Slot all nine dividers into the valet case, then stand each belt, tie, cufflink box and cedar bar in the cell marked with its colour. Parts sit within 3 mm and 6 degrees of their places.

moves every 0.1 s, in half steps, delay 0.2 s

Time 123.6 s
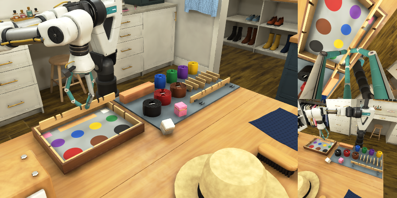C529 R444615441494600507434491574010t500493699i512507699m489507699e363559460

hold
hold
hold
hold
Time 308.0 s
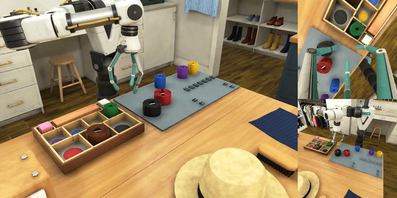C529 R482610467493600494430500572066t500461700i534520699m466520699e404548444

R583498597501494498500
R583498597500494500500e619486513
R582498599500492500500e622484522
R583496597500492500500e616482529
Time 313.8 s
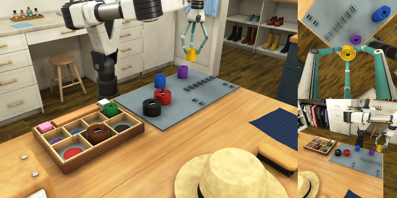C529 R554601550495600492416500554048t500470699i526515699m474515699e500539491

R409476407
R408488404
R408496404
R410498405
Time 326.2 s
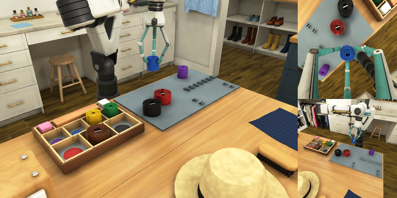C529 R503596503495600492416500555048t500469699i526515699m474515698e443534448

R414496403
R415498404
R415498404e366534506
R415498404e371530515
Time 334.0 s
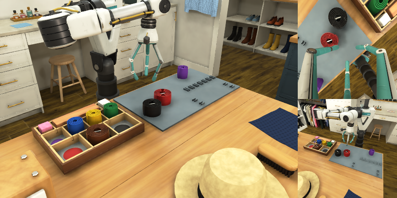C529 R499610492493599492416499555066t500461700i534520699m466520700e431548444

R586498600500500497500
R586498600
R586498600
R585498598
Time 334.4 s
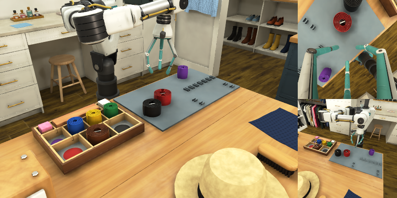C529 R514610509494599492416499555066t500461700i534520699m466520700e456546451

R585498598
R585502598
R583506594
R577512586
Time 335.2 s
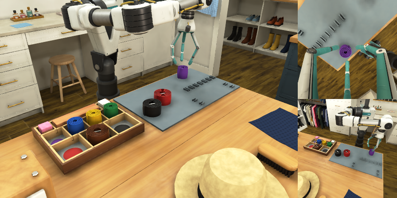C529 R542613541494599492416499555066t500461700i534520699m466520700e491546477

hold
hold
hold
hold
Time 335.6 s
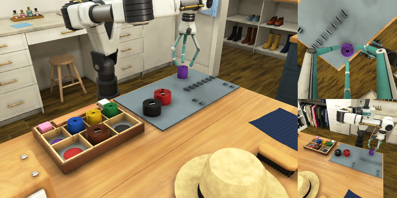C529 R544615542495600492416500555066t500461700i534520699m466520700e492539479

hold
hold
R497514503
R497530503
R497542503
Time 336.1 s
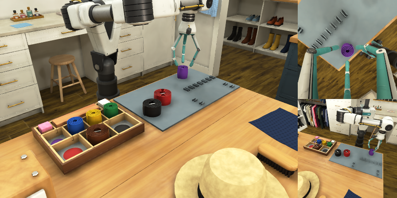C529 R544615542495600492416500555066t500461700i534520699m466520700e492539479

R500540503
R500526503
hold
hold
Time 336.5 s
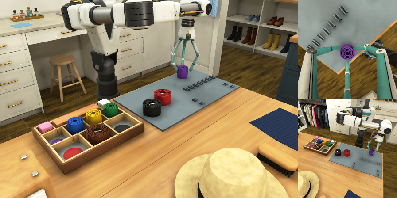C529 R543622542495600492416500555066t500461700i534520699m466520700e492543479

hold
Rt500503500i498499500m503499500
Rt500505500i496497500m505498500
Rt500505500
Rt500505500i496497500m504497500
Rt500502500i498499500
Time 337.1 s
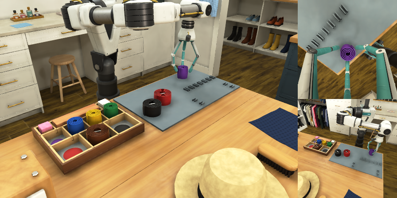C529 R544623542495600492416500555061t500463700i532519699m468519700e492544479

Rt500506498i492496498m508495498
Rt500510498i487493497m512493497
Rt500511497i486491496m514492496
Rt500510498
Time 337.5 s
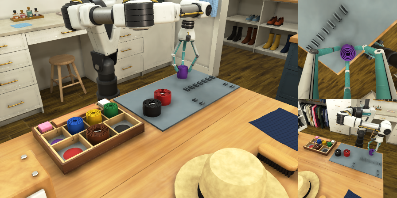C529 R544623542495600492416500555052t500468699i529517699m472516699e492544479

Ri487492497
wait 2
R499476502
R497450500
R491418495
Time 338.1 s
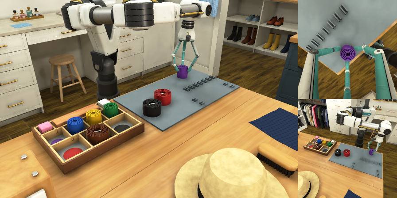C529 R544623542495600492416500555049t500469699i527516699m473515699e492544479

R483400486
R469392472
R454396455
R436416437
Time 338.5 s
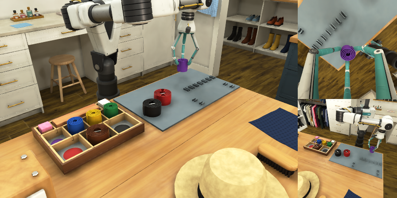C529 R542611541495600492416500555048t500469699i527516699m474515699e490538478

R424438422499500502500
R416464413
R412480409i489492497m511494497
R412492409e391506431
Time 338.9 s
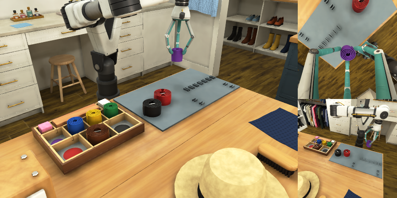C529 R534597532495600492416501555048t500470699i527515699m474515699e479531469

R410496408
R410498408
R410498411
R412498409
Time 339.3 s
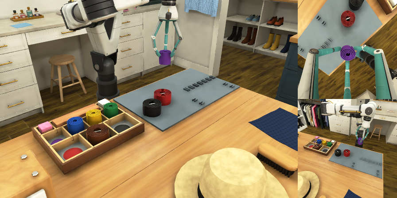C529 R517593513495600492416501555048t500470699i527515699m475515698e459531456

R412498409
R410498408
R409496409e359528480
R412496409e361528489
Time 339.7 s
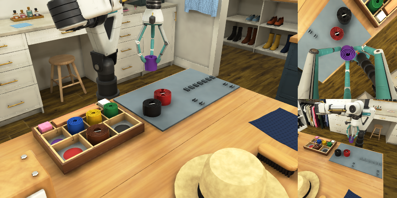C529 R501593495495600492416501555048t500470699i527515699m475515698e437536447

R412496409e364528499
R412498409
R412498409
R410498408
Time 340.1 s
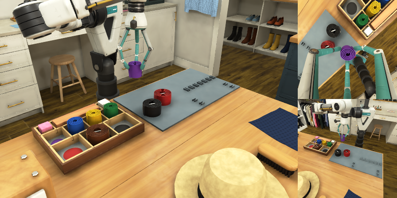C529 R485593478495600492416500555047t500470699i527515699m475515698e412541444

R412498409500500500500
R410496408
R412496409
R410496408
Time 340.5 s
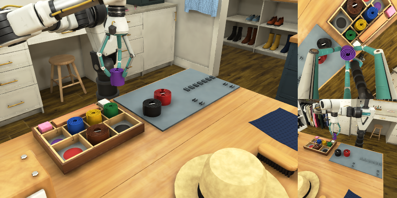C529 R469593460495600492416500555047t500470699i527515699m475515698e391547447

R412496409
R409498409
R412498409
R412500409
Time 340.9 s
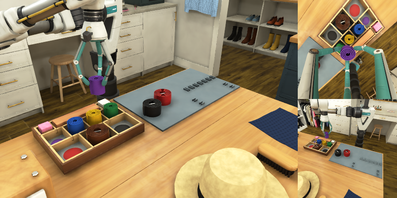C529 R453593443495600493416500555047t500470699i527515699m475515698e374553453

R412504409i489492497m509494498e453522529
R413516410e457522527
R417530416e463522526
R436556437
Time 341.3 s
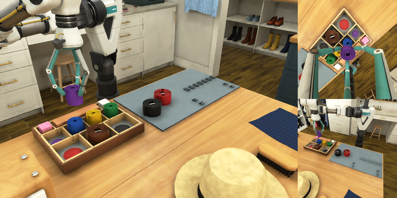C529 R440594428495600493416500555047t500470699i527515699m475515698e364556459

R459578461
R481580485
R494566495
R499538502
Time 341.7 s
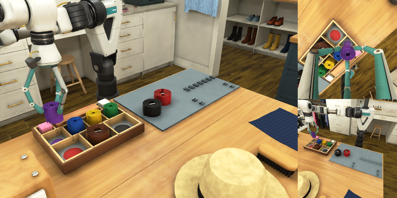C529 R425603413495600493416500555047t500470699i527515699m475514699e358559463

hold
hold
hold
hold
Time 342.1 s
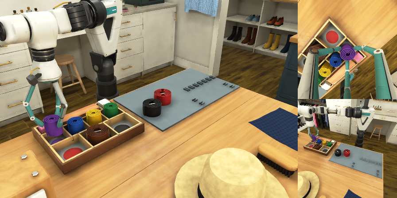C529 R425612412495600492416500555047t500470699i527515699m475514699e355560465

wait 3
R502506504500502503500
R502516504
R502526504499500504500
R499532504
R499534504
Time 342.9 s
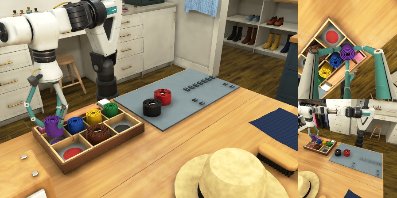C529 R425613412494600492417500555047t500470699i527515699m475514699e356560465

R499532504
R500526503
R500518503
R500508503
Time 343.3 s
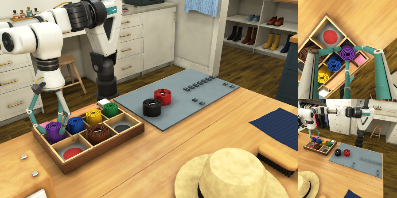C529 R425620412493599492416498555047t500470699i527515699m475514699e355560465

hold
Ri488491496
hold
hold
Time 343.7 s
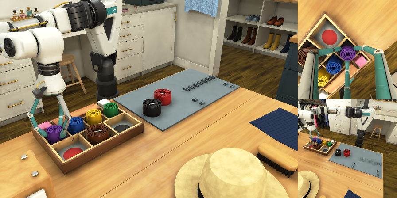C529 R425623412493599492416499555047t500470699i527514699m475514699e355560466

Rt500504499i494496498m505497499e499514502
Rt500501500i500500501m501500500
Rt500499500i501501500m499500500
Rt500498500i501501500m498501500
Rt500498500i501501500m498501500
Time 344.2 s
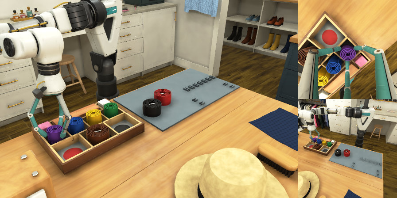C529 R425623412493599492416499555049t500469699i528515699m474515699e355561466

Rt500497500i502501500m498501500
Rt500492500i507504500m492504500
Rt500486500i512507500m487507500
Rt500487501i511507501m487507501
hold
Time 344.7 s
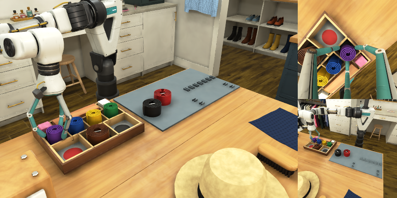C529 R425623412493599492416499555063t500462699i533519699m468518699e355561466

Ri503502500m495503500
R499498504t500499500m495503500
Rm494503501
Rm494503501
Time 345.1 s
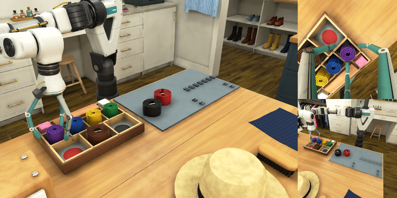C529 R425623412493599492416499555083t500451700i543524700m461523699e355561466

Rm493503501
R500496503
R500482503m492502500
R500462503m492502500
